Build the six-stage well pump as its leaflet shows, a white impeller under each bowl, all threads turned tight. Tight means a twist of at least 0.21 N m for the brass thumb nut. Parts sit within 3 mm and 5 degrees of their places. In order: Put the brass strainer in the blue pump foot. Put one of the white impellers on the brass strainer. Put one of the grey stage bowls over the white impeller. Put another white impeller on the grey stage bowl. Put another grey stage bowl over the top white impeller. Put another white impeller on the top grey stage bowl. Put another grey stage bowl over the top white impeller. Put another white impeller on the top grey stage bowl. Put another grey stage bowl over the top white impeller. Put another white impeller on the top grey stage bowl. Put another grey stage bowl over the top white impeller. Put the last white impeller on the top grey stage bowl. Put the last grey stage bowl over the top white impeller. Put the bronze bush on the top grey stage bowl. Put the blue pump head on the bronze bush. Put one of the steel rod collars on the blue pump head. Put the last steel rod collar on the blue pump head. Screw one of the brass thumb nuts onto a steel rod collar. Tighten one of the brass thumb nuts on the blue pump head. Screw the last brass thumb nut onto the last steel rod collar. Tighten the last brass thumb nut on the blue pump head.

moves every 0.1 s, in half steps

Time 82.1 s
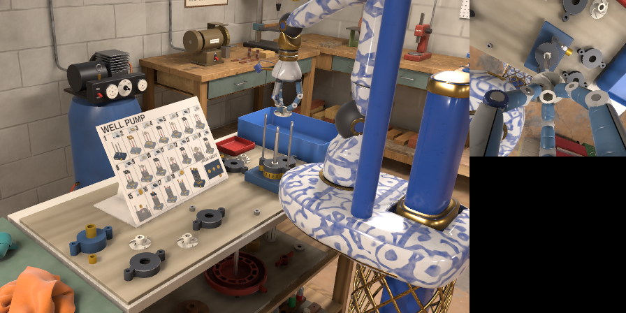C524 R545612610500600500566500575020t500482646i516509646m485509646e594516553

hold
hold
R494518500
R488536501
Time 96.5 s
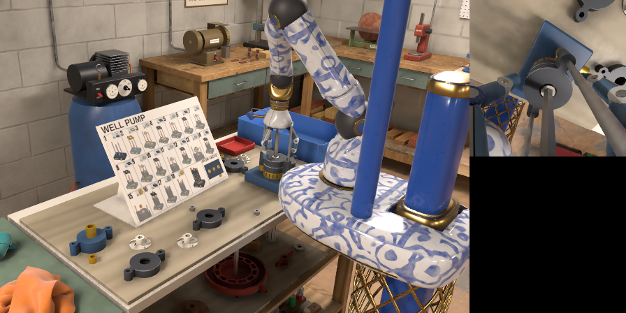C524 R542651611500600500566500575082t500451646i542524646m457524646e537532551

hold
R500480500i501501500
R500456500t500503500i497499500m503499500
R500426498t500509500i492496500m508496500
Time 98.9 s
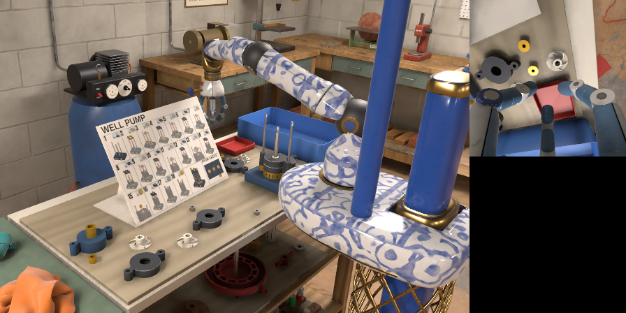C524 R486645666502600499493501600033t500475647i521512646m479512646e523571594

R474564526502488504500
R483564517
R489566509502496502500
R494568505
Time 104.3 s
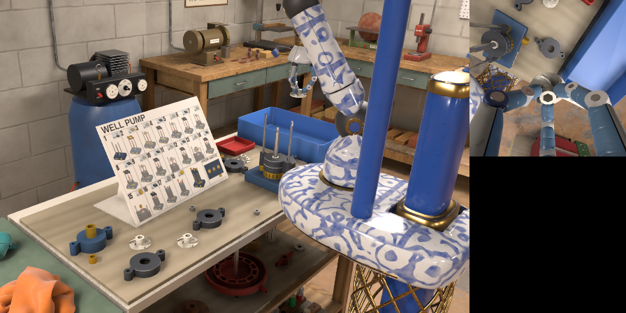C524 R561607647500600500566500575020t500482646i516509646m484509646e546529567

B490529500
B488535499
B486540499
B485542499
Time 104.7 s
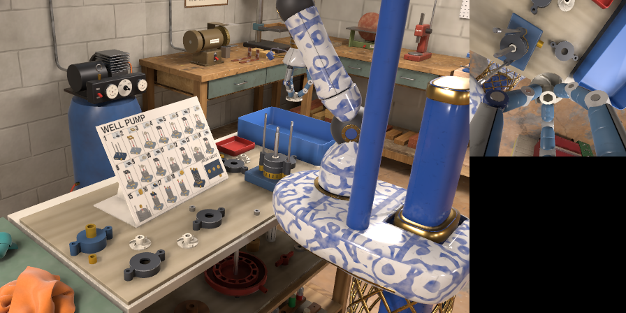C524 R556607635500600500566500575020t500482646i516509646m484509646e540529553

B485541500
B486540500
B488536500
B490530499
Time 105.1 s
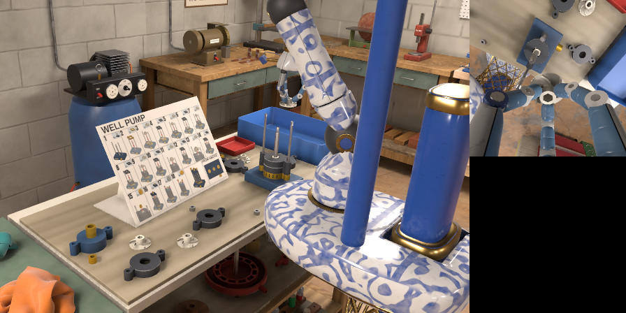C524 R549606616500600500566500575020t500482646i516509646m484509646e534529538

B492522499
B495514500
hold
hold
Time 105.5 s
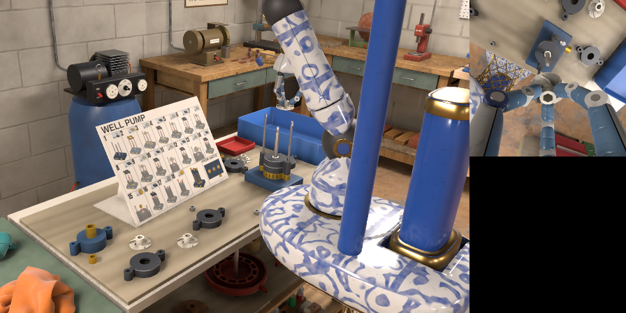C524 R546606610500600500566500575020t500482646i516509646m484509646e531529531

hold
hold
hold
hold
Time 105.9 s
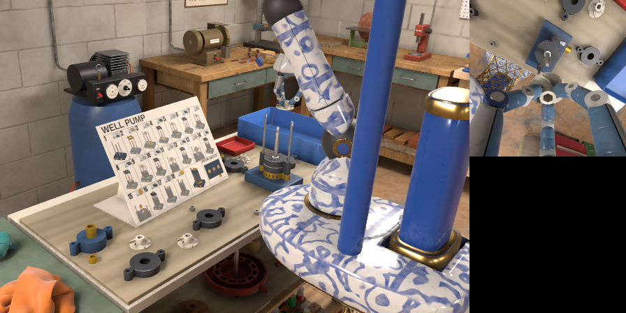C524 R546607610500600500566500575020t500482646i516509646m484509646e531529531

R500510500
R498520500t500503500i496497498
R498524500
R498522500
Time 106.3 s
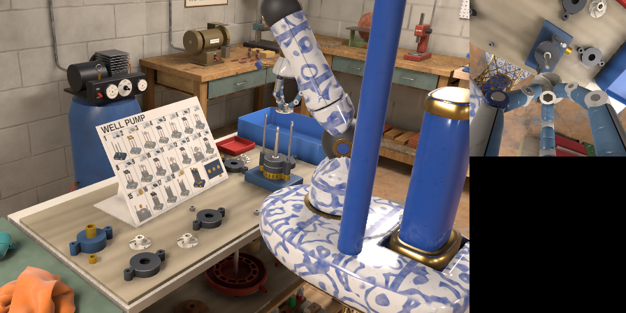C524 R546610610500600500566500575020t500482647i516509646m484509646e531530532

R500514500
hold
hold
hold
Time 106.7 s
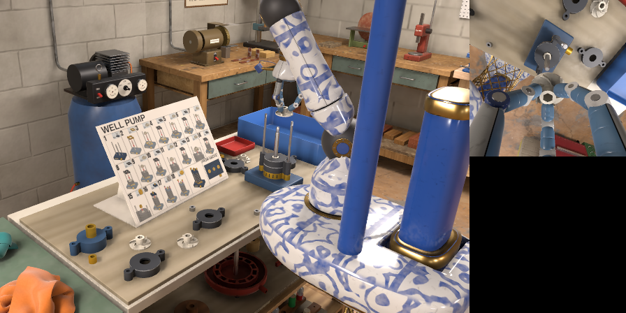C524 R546612610500600500566500575020t500482647i516509646m484509646e530530532

R492518501
R484536503500498500500
R480550502
R484554501
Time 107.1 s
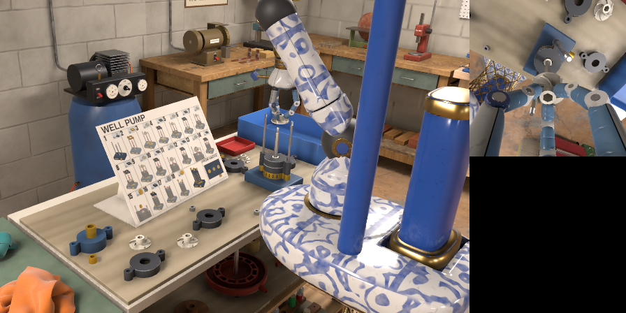C524 R543620610500600500566500575020t500482647i516509646m484509646e528532534

R490548501
R496538500
R500522500
R500508500
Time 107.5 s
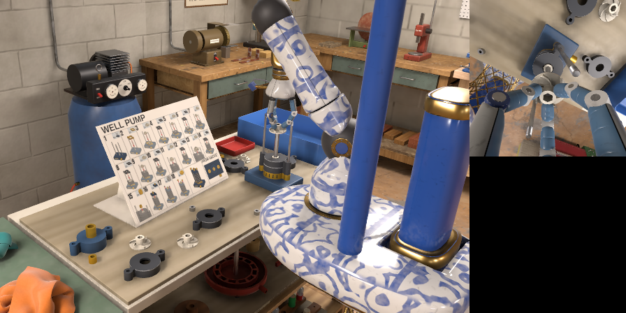C524 R542627611500600500566500575020t500482647i516509646m484509646e526535536

hold
hold
hold
R500504500
R500508500
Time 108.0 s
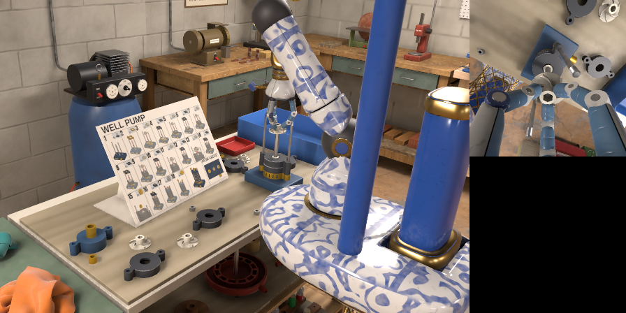C524 R542627611500600500566500575020t500482647i516509646m484509646e526535536

R500510500
R500510500e494506503
R500510498e494506505
R500510498e496506504
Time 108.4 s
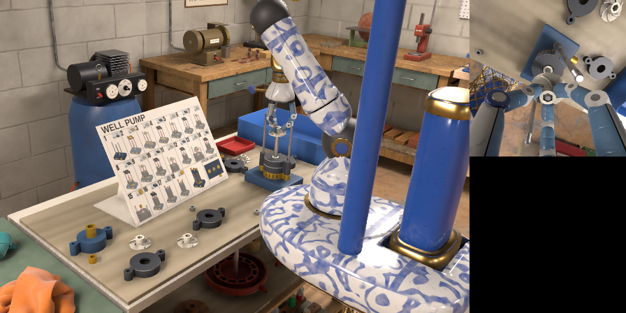C524 R542629611500600500566500575020t500482647i516509646m484509646e525536537

hold
R500502500
hold
Rt500504498i497498498m504497499
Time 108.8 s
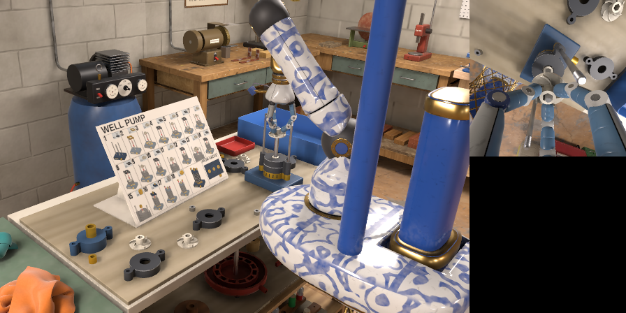C524 R542630610500600500566500575020t500482647i516509646m484509646e524536537

R500502500
R500514500
R500530500
R500550500500498502500
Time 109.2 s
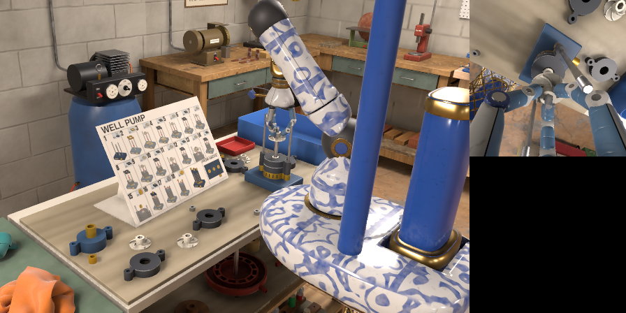C524 R542633610500600500566500575020t500483647i516509646m484509647e524537538

R500564500
R500564500500500500500
R500556500
R500540500
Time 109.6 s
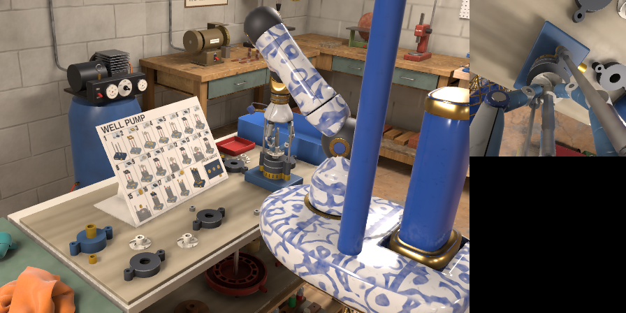C524 R542647610500600499565500576020t500483647i516509646m484509647e522542544

R498526500t500502499i497498499m503498499e491514509
R500512500t500501500i499499500m501499500e492508503
R500506500t500499500i501500500m499500500
Ri501501500m499501500
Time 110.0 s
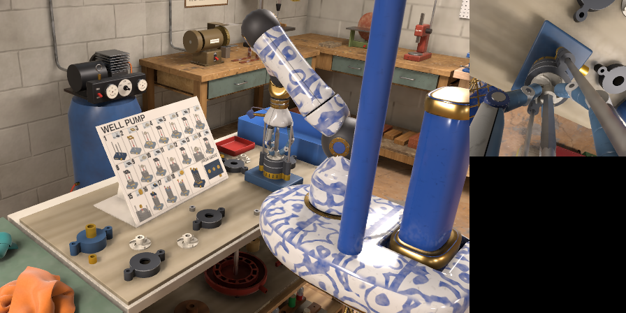C524 R542650611500600500565500576022t500482647i516510646m483510647e520544545

Rt500498500i502501500m498501500
Rt500497500i502501500m498501500
Rt500494500i505503500m496503500
Ri503502500m497502500
Rt500496500i503502500
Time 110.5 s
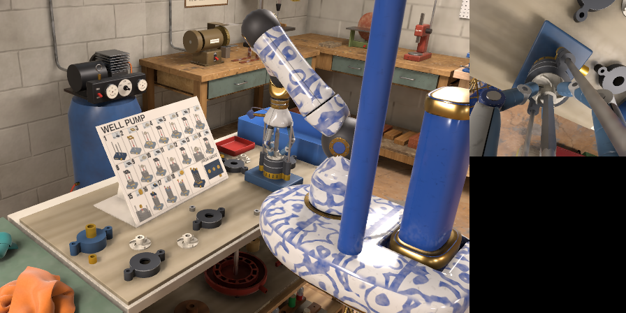C524 R542650611500600500565500576031t500477647i520512646m480512647e520544545

R500498500
R500486500
R500466500t500499500i501501500m499501500
R500438500t500493500i506503500m494503500
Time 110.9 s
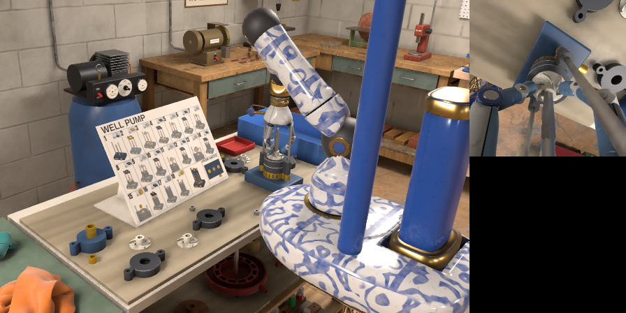C524 R542648611500600500565500576034t500475647i521513646m479512647e521542544

R500414500t500488500i511506500m489506500
R500392500t500484500i515508500m485508500
R500380500t500482500i516509501m484509500e523464460
R502386502498498500500t500484499i515509500m485509499e523472470
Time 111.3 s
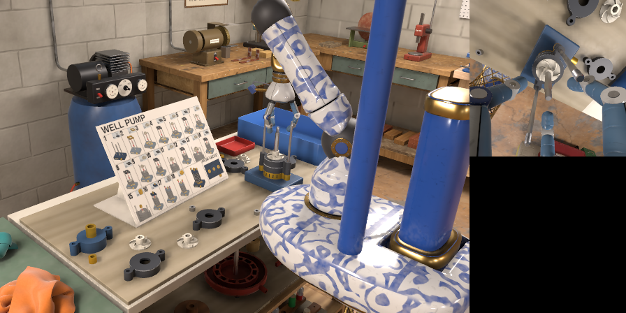C524 R542625611499600501565500576065t500459647i535520647m465520647e526534536

R503400508498494500500t500489500i510506500e521480484
R512430529498482500500
R518462550498466500500
R523502564500450500500
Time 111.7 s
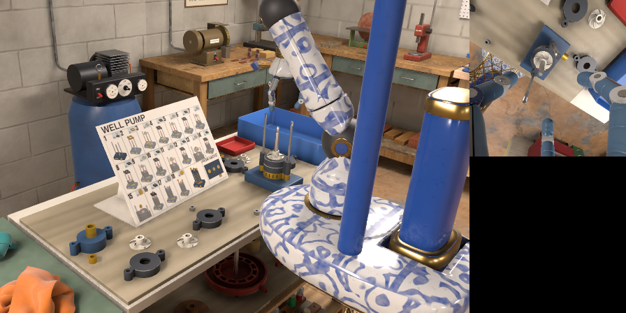C524 R544610616500600500555501584088t500448647i544526647m455526646e531532537

R526534568500440500500
R525566564500434500500
R521588560502432500500
R518600554502432500500e506544567
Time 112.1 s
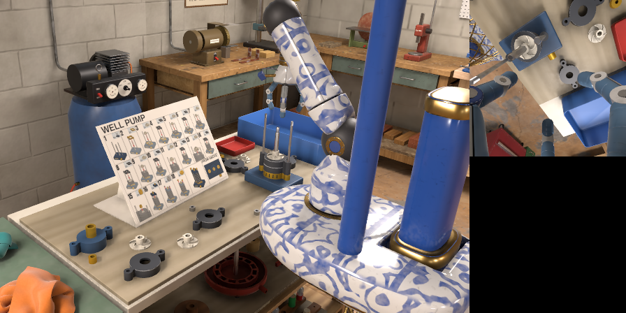C524 R549622629500600499513501599088t500448647i545526647m455526646e534538552

R520604552502432500500e508550567
R520606554502430502500e514554567
R520604552502430502500
R520604552502430500500
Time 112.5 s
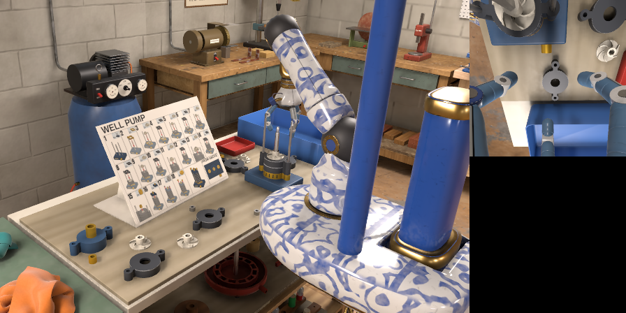C524 R552641639500600499470501595088t500448647i545526647m455526646e536550567

R518602552502432500500
R516598546502440502500
R515588537502450502500
R510568523504468500500
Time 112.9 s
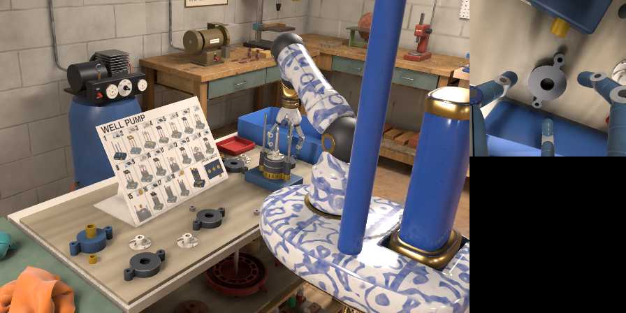C524 R556663649500600498428501569088t500448647i545526647m455526646e543563579

R503550510504484500500
R500528502
R500512502
hold
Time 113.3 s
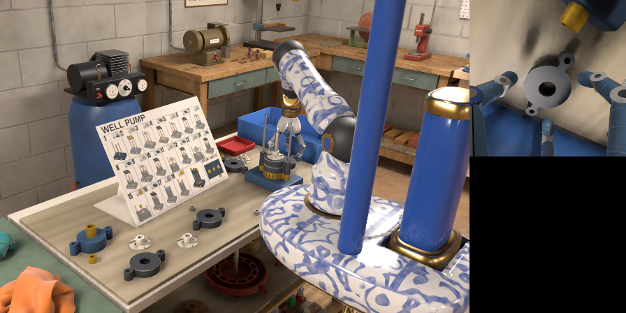C524 R556670651500600500423500564088t500448647i545526647m455526646e544567582

hold
hold
R500512498500502500500
R500524498e494518505
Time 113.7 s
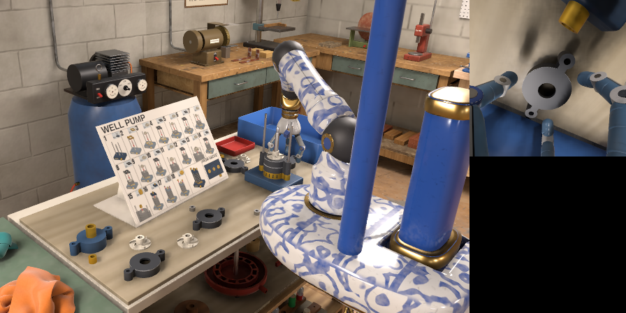C524 R556671651500600500424500565088t500448647i545526647m455526646e544567582

R500528500500502500500
R500520502500502500500t500502500i498499500m503498501
R502516500t500508500i493496500m508496501
R500510500t500512500i490494500m511494500
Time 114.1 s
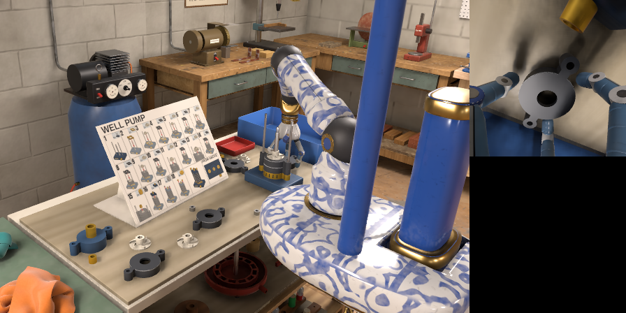C524 R556676651500600500425500566080t500452647i541524647m459524647e543571583

R500506500t500512500i490494500m510494500
Rt500502499i497498499m503498499
Rt500506498i492495498m509494498
Rt500513496i484491495m517489495
R500496498t500516496i481489494m520488494
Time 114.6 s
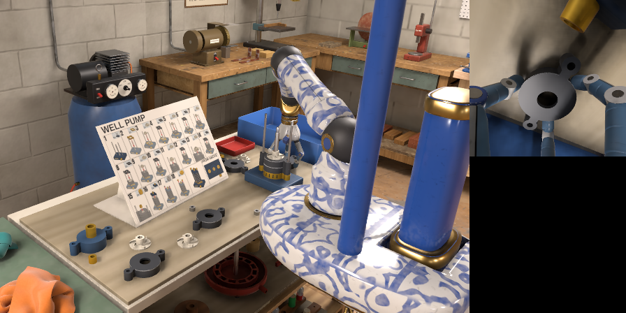C524 R556677651500600500425500566069t500457646i536521646m464522646e543572583

R500480498i482490495
R498460500500502500500t500515497
R497432494500512500500m518488494
R495414484500526500500
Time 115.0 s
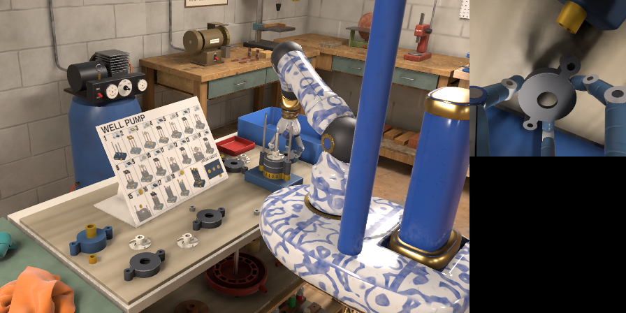C524 R556671651500600500425500567068t500458646i536520646m464522646e543566581

R492406471500546500500
R489410463500560500500
R485412459498568500500e468448449
R485414459498570500500e468454449
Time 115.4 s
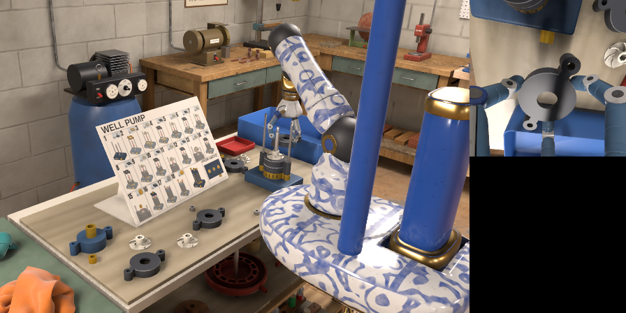C524 R555652645499600501452499588068t500458646i536520646m464521646e538554571

R485414459498570500500e472456448
R486414457498570500500
R486412457498570500500m518487495
R486412457498570498500
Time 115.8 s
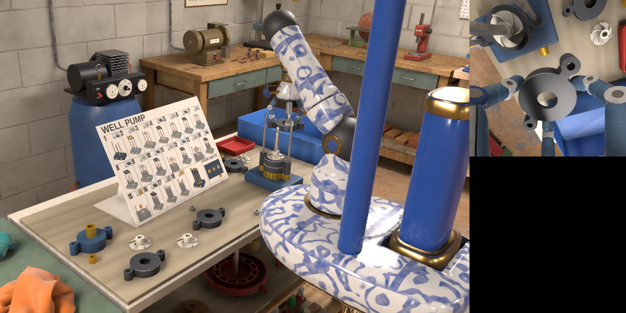C524 R551632635499600501507499600068t500458646i536520646m464521646e533544559

R486414455498570498500
R484418449498570500500
R479432436498562500500e484468432
R476450428498550500500e482470426
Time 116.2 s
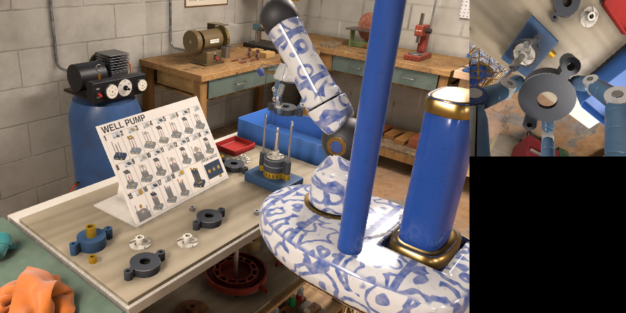C524 R548616624500600501553500585068t500457646i535520646m464521646e531536546

R477472436498534500500
R486488455498518500500
R494496477498508500500
R497500492
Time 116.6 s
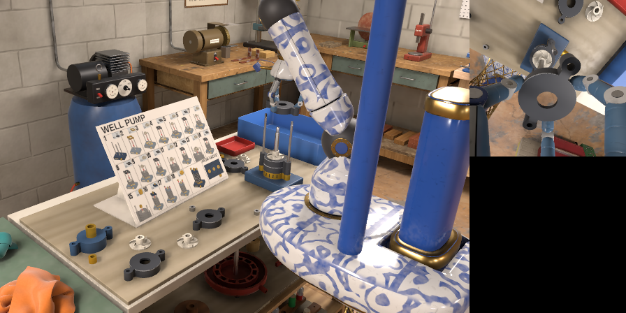C524 R545612614499600500566500575068t500457646i535520646m464521646e530532536

R498500498
hold
hold
R500500498
R496504496
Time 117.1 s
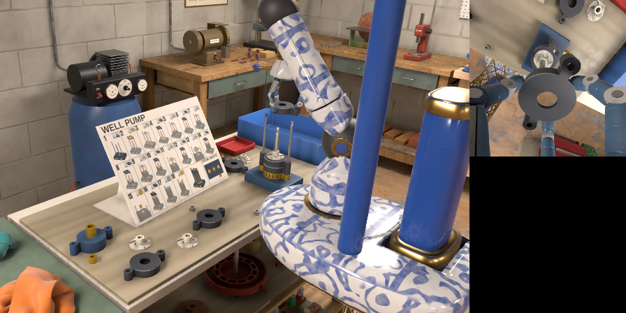C524 R545612613500600500566500575068t500457646i535520646m464521646e529532536

R495506494
R495508494
R497508494
R495508494
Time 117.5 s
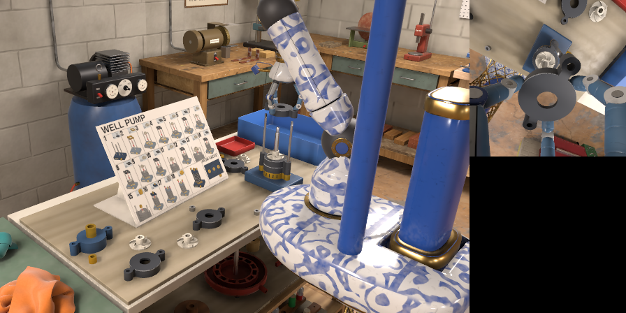C524 R544614612500600500566500575068t500457646i535520646m464521646e529532535

R495508494
R495508494
R496510496
R498510498
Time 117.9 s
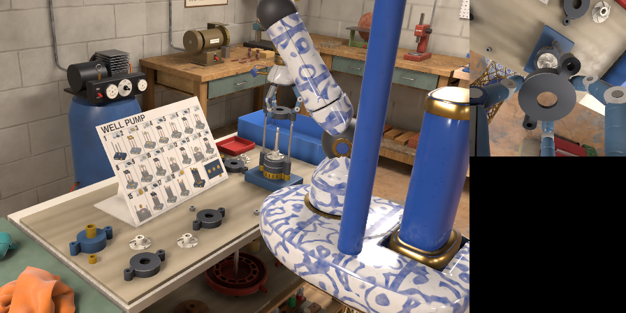C524 R542616611500600500566500575068t500457646i535520646m464521646e528532534

R498510498
R500510500
R500508500m518486495
hold
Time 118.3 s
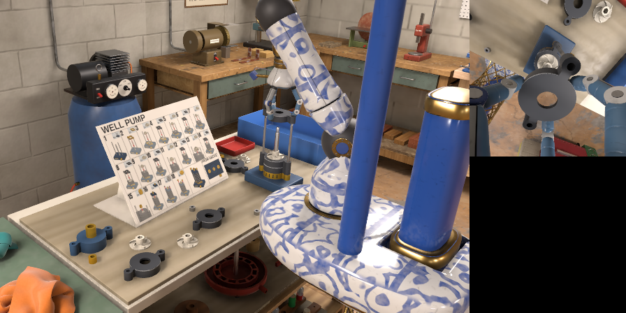C524 R542618611500600500566500575068t500457646i535520646m464521646e528532534

hold
hold
R500518500
R500538500
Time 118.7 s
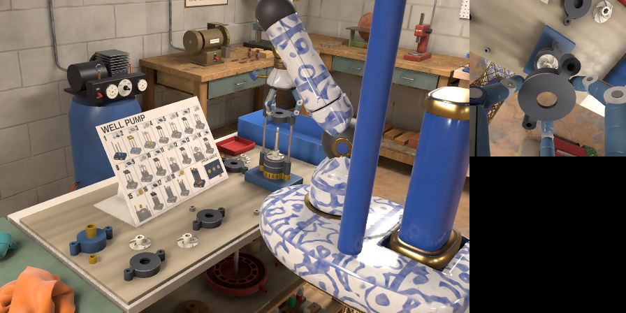C524 R542618611500600500566500575068t500457646i535520646m463520646e528533535

R500560500
R500576500
R500586500e476532526
R500586500
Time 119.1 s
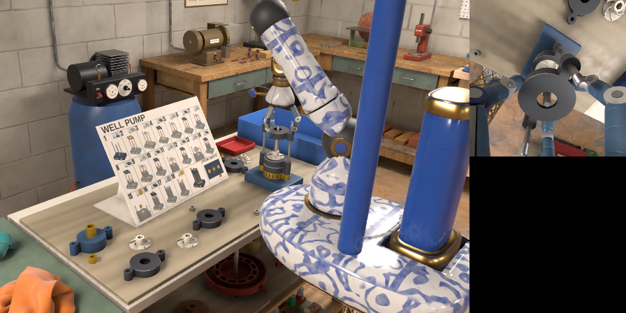C524 R542635611500600499566501575068t500457646i535520646m463520646e524538540

R500580498
R500570498i484489496m519487494
R500550498
R500532498t500511498i488492497m514490496
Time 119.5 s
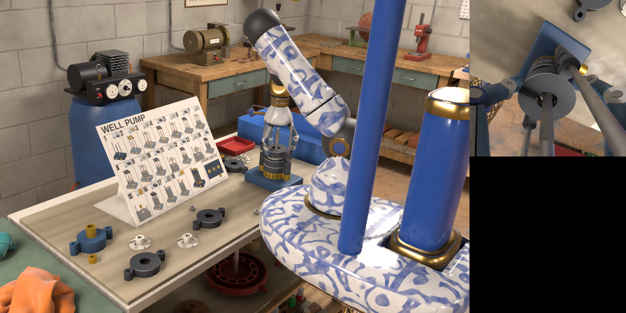C524 R542649611500600499566501575068t500457646i535520646m464521646e521543545

R500516500t500504499i496498499m505496499
Rt500499500i500501500m499500500
R498500500t500499500i501501500m499500500
Rt500498500i501501500m498501500
Rt500498500i502501500m498501500
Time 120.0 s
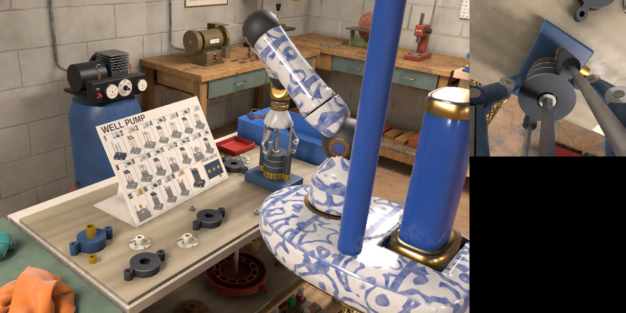C524 R542651611500600500566500575072t500455646i537521646m462522646e521544546

Rt500494500i506503500m495503500
Ri506504500m495503500
hold
hold
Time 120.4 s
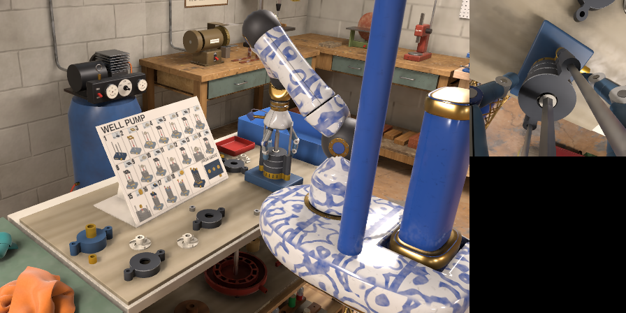C524 R542651611500600500566500575084t500450646i542525646m457525646e521544546

R500482500
R500458500t500503500i497498500m503499500
R500428500t500509500i492495500m508496500e506474470
R502406500t500512500i490494500m510494500
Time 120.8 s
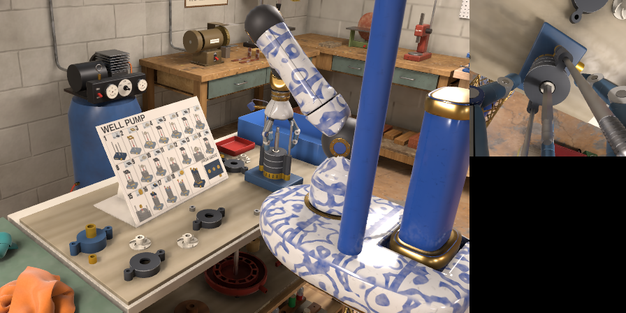C524 R542641611499600500566500575075t500455646i539523646m460523646e522541543

R500388500t500512500i490494500m510494500
R500378500t500511500i490494500m510494500
R498384502498498498500t500511500i490494500m510494500
R495400510498496498500t500511500i491494500m510494500e515484483
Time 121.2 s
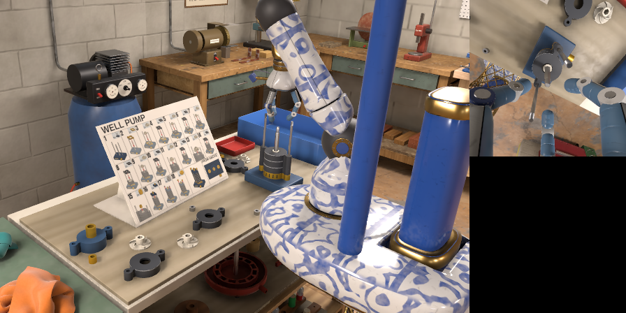C524 R542620611500600500566500576051t500467646i529517646m471517646e528532534

R485430533498490498500t500502499i497498499m503498499
R471462558498482500500t500510497i487492495m514492495
R457490587500474500500t500503500i498499500m503498500
R449512602500468500500t500506499i493496498m508495498
